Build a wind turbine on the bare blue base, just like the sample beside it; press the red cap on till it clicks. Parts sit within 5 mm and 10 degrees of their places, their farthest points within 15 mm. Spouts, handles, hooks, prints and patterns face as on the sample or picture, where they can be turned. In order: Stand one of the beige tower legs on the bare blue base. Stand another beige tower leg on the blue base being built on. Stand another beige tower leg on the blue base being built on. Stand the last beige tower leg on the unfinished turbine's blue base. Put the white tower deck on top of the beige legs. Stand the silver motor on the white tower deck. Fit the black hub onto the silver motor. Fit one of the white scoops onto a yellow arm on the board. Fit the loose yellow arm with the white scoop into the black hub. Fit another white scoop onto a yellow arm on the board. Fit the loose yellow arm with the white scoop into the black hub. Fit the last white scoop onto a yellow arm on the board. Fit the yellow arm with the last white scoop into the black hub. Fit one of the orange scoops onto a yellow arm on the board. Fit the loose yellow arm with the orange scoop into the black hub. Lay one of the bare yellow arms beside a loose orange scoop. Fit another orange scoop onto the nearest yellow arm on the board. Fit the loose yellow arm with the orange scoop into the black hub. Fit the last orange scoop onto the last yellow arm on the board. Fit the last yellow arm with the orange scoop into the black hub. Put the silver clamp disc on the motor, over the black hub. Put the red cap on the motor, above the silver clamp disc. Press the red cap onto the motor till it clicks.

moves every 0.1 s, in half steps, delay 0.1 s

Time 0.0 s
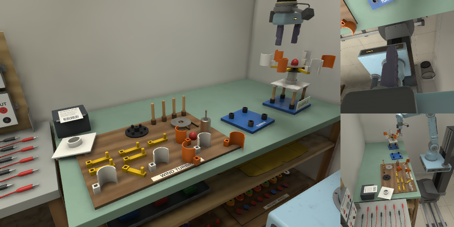C525 R591529446500600500588500548072e606464367

hold
B500503500
B500512500
B500524500
B500535500
B500545500
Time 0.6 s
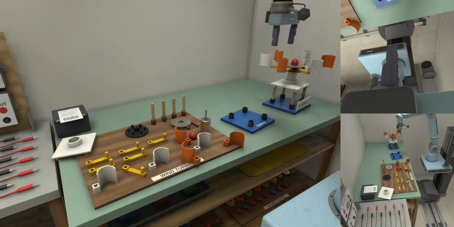C525 R585529443500600500588500548072e601464365

B500552500
B500558501
B500561501
B500562500
B500562500
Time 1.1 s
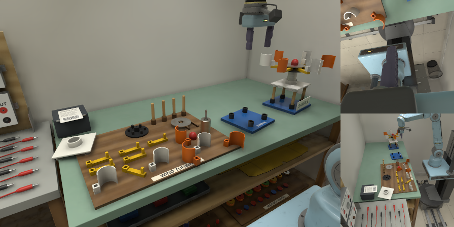C525 R558529428500600500588500548072e576464351

B500558500
B500552500
B500545500
B500535500
B500526500
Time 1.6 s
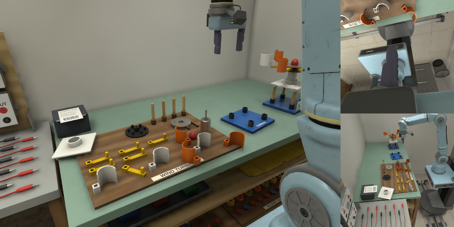C525 R532529414500600500588500548072e549464336

B500514500
hold
hold
hold
hold
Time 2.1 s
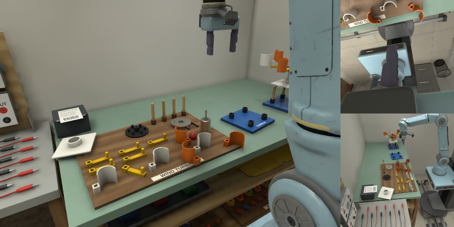C525 R528529411500600500588500548072e543464332

hold
hold
R496510514500506500497
R490524531500512500489
R482546557500522500500
R475564576500530500491
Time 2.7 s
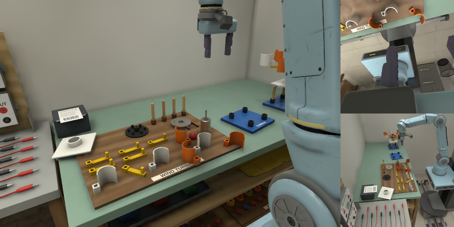C525 R526532416500600500591500542061e542465336

R471574590500536500500
R469576593500538500488
R467578595502538501500
R468578598502538501489
R469578596502538501500
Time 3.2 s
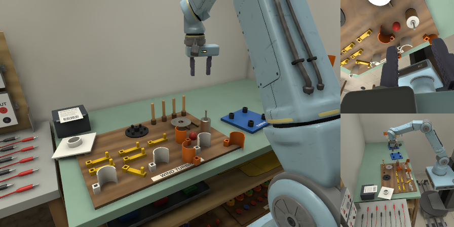C525 R517554443500600500600500506036e529481366

R469578596500538500490
R470574592500536500500
R471570585502534501495
R477552564502526501500
R488532539502518501500
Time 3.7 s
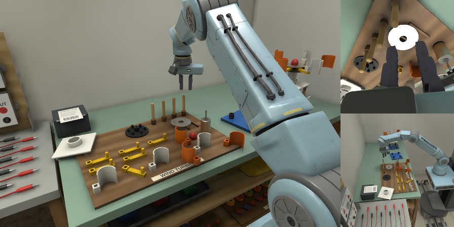C525 R510572465500600499597500476023e522502384

R496512518
R499504506
hold
hold
R501508498
R503518499
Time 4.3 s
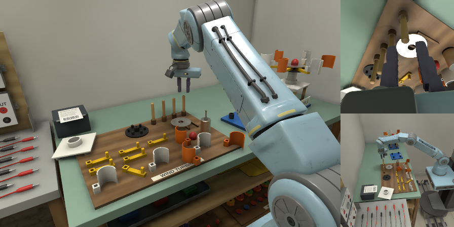C525 R509575468500600500596500471023e521508389

R504532500498500499500
R506544499
R504548498
R501544498
R501536498
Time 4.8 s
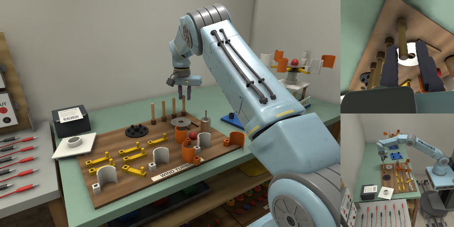C525 R510585468500600499596500471023e520512391

R503524499
R503512499
R500504500500500500483
hold
hold
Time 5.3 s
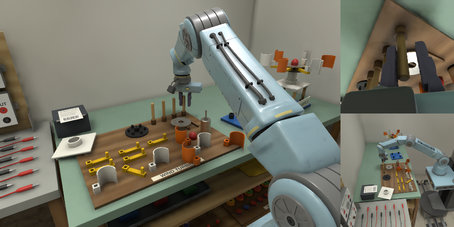C525 R510590468500600499596500471020e520513392

hold
hold
hold
R500496500
R500482500
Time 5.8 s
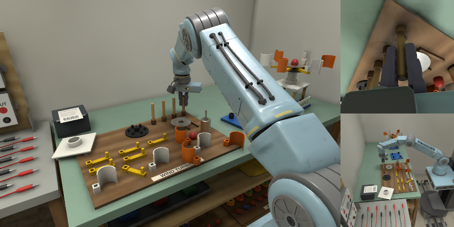C525 R510590468500600499596500471011e520513392

R503466499
R513450498
R529442494500502500500
R565458486
R595482479500504500500
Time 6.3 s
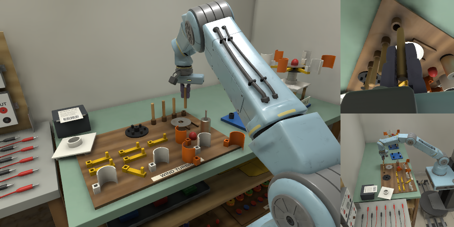C525 R515578467500600500595500470011e524505388

R613494476500504500500
R619496474500504500500
R619498474500504500500
R622498474500506500500
R622498474
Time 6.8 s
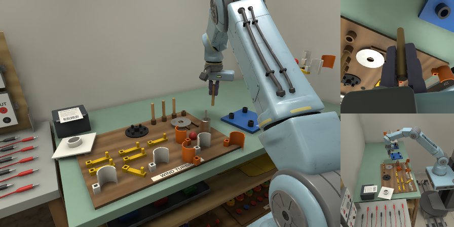C525 R546577460500600500594500466011e540496384

R619498474501504498500
R619498474501504498500
R619498474500504500500
R606502476500504500500
R587508481500504500500
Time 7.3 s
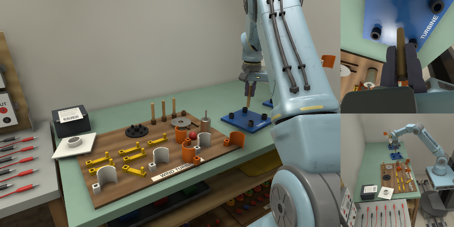C525 R579577453500600500593500463011e556493383

R554518489
R525528497
R506520499
hold
R500500500
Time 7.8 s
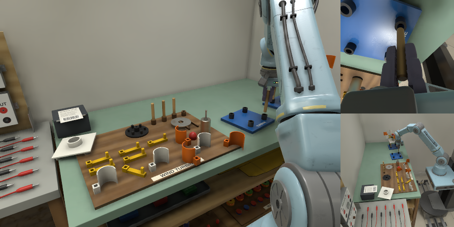C525 R589581451500600500592500462011e560495384

hold
hold
hold
R500502500
R500506500499500497500
R498508499
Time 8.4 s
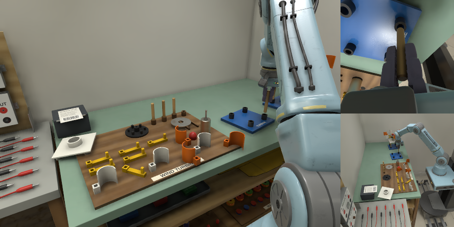C525 R589582451500600500592500462011e559495384

R498510499
R500508500
R500506500
R500506500
R500506500
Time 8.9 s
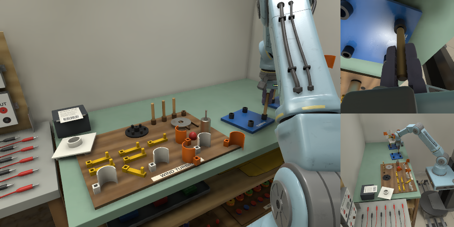C525 R589584451501600500592499462011e559496385

R500506500
R500508500
R500512500
R500514500
R500516500
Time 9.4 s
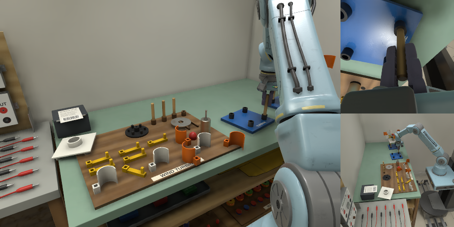C525 R589585451501600500592499462011e559496385

R500516500
R500518500
R500520500
R500522500
R500520500
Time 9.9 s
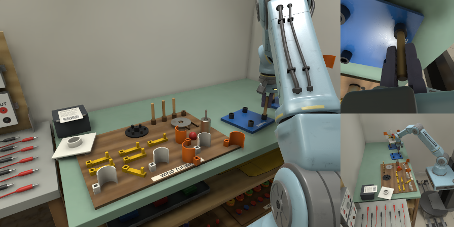C525 R589588451501600500592499462011e559497386

R500520500
R501520498
R501518498
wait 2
R500510500
R501502498500500500512
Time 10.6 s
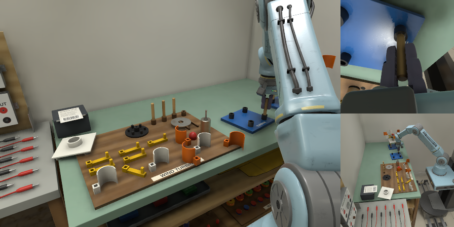C525 R589589451501600500592499462011e560498386

R499500497
hold
R500498500
R502496501
R499482502
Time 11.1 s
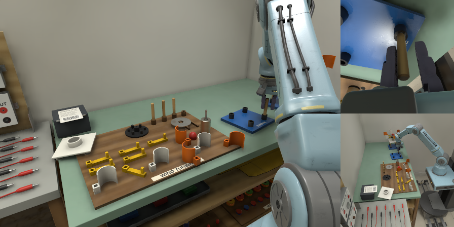C525 R589589451501600501592499462023e559497386

R497464501
R493438500
R487420502
R459434505
R427466509500498500500
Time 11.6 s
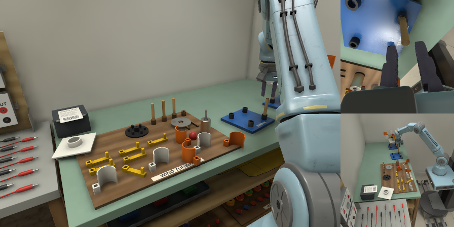C525 R585573452501600501592499461023e556491381

R397488514498496499500
R383496515500496500500
R377500516500496500500
R377500516499496502500
R375502517499496502500
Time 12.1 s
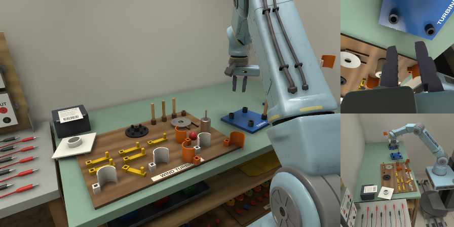C525 R554571456501600500594499465023e541491380

R373502516500496500500
R376502515500496500500
R376500515499496502500
R375500517499496502500
R377502516
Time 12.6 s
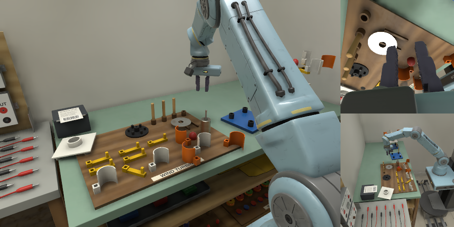C525 R519571460501600500595499468023e526497382

R390506515500496500500
R408510512
R444522508
R472528504
R493520500
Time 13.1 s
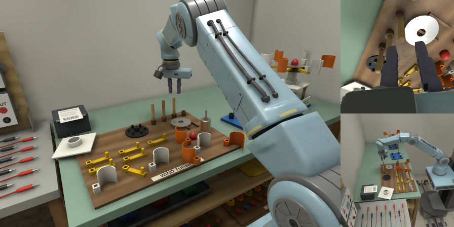C525 R499575462501600500595499470023e516505384

hold
R500500500
hold
R502502501
R503508499499498502500
R503516499
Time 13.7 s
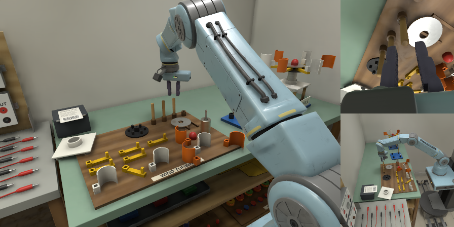C525 R499577462501600500596499470023e516506385

R503530499
R503540499
R503544499
R504542498
R503532499
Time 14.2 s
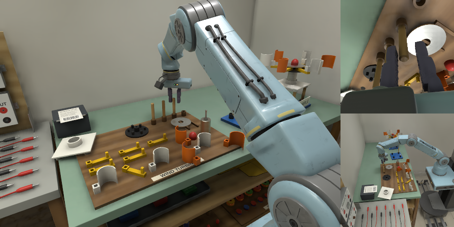C525 R499586462500600499596500471023e515509387

R502520501
R500510500
R500504500501500503483
hold
R500498500500500500500
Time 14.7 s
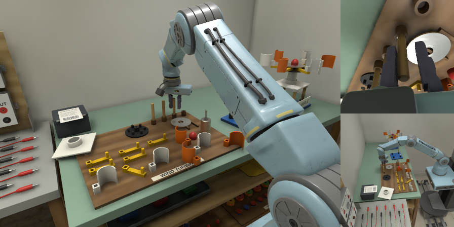C525 R500590462499600500596501471016e516509388

hold
hold
hold
R500498500
R500484500
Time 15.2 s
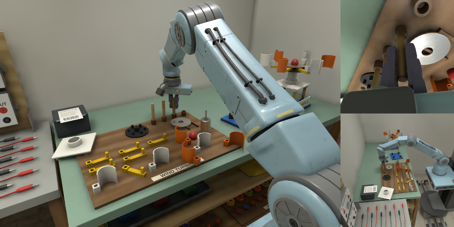C525 R500590462500600500596500471011e515509388

R501468498
R509450496
R524442491500502500500
R555456482e521458478
R585480472500504500500
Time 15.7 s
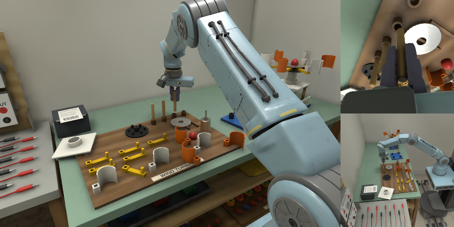C525 R502580461499600500596501470011e517504385

R601494466
R607496463498504499500
R612498463499504497500
R612500463501504498500
R611498460500504500500
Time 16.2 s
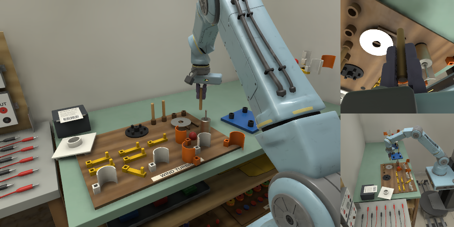C525 R529577452500600500594500467011e529492378

R613498461498506499500
R609498464
R607500463500504500500
R596504465500504500500
R578510473501504498500
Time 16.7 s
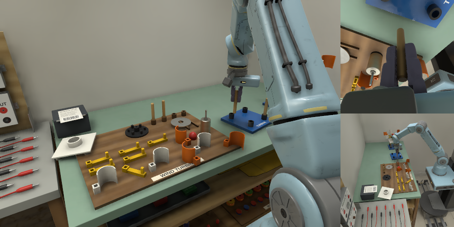C525 R562577441499600500593500463011e546484373

R547520484
R523526493
R506520499
hold
hold
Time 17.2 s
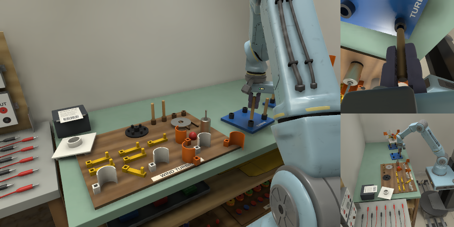C525 R571582438500600500592500462011e549485374

hold
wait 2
R500502500
R500504500
R500508500497500501500
R500508500
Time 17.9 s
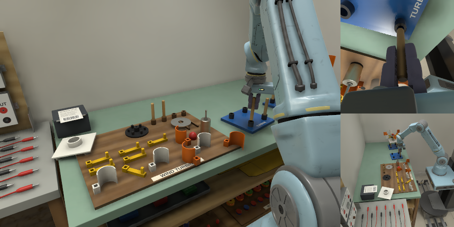C525 R571583438500600500592500462011e549485374

R500506500
R500504500
R500504500
R500506500
R500506500
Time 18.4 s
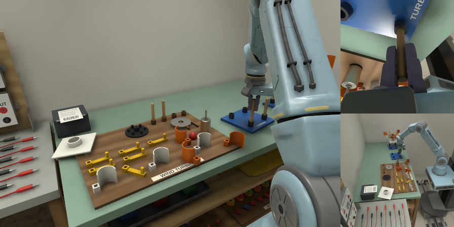C525 R571584438500600499592500462011e549486376

R500510500
R500512500
R500514500
R500516500
R500518500
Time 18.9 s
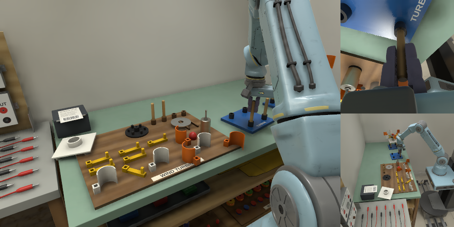C525 R571586438500600499592499462011e549487376

R500520500
R500520500
R500520500
R500520500
R500520500
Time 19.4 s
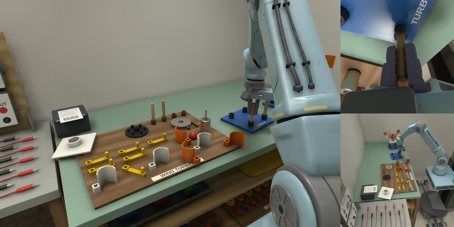C525 R572589438500600499592500462011e549488378

R500520500
R500520500
R499502502
R500502500
hold
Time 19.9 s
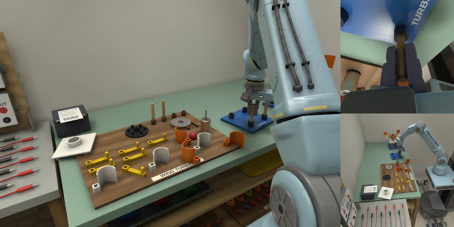C525 R572589438500600499592499462011e549488378

hold
hold
hold
R500502500500500500512
hold
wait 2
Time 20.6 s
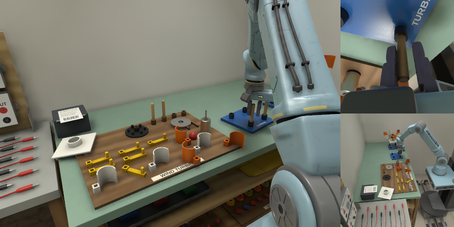C525 R571589438500600499592500462023e549488378

R500498500
R500484500
R497464501
R493438503
R488420504
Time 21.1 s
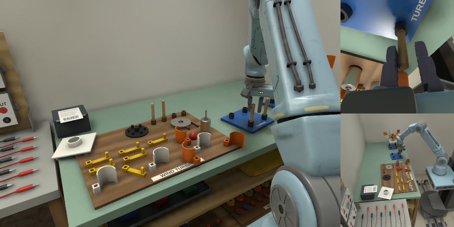C525 R571584438500600499592500462023e549487376

R463434508
R430468515500498500500
R398494524500496500500
R383504527500496500500
R375508529500496500500
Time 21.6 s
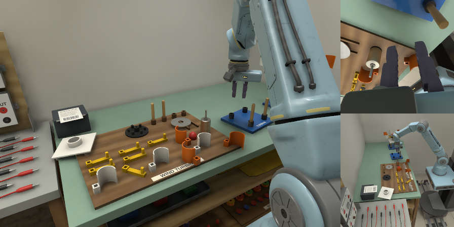C525 R550573443500600499593499464023e539484372

R373508530502496501500
R375508529502496501500
R375508529500496500500
R375508529500496500500
R375508529502496501500
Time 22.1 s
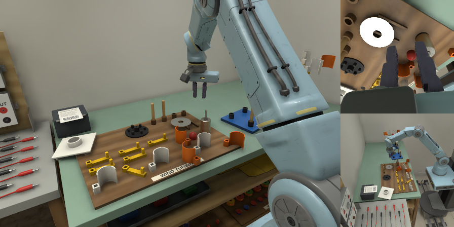C525 R519575450501600500594499467023e526490375

R380508527501496503500
R386508526499496502500
R413506519500496500500
R443504512
R475500506
